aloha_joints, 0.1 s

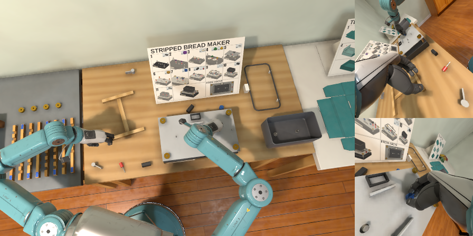R joints 100 31 -83 98 52 -106 102, 594 -185 112, 0 0 -100, 74 -67 0, 13, tips 15 32 124, 25 60 125, 6 60 124. L joints 114 79 -91 128 106 -60 -13, 420 243 143, 0 0 -100, -49 87 0, 35, tips 15 -22 124, 24 -72 125, 6 -72 125. Torso joints 211. Base. Camera 268 -124 1195, 31 8 -95, 26 -97 0
[1.984, 1.384, -1.593, 2.235, 1.844, -1.050, -0.230, 0.36, 0.015, -0.022, 0.124, 0.024, -0.072, 0.125, 0.006, -0.072, 0.125, 1.745, 0.535, -1.452, 1.704, 0.915, -1.850, 1.778, 0.13, 0.015, 0.032, 0.124, 0.025, 0.060, 0.125, 0.006, 0.060, 0.124, 0.211, 0.000, 0.000, 0.000]

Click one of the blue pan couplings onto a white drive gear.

[1.982, 1.382, -1.595, 2.233, 1.843, -1.048, -0.231, 0.36, 0.016, -0.021, 0.124, 0.024, -0.072, 0.125, 0.007, -0.072, 0.125, 1.763, 0.515, -1.481, 1.675, 0.936, -1.858, 1.829, 0.00, 0.018, 0.057, 0.114, 0.022, 0.047, 0.120, 0.006, 0.051, 0.120, 0.211, 0.000, 0.000, 0.000]
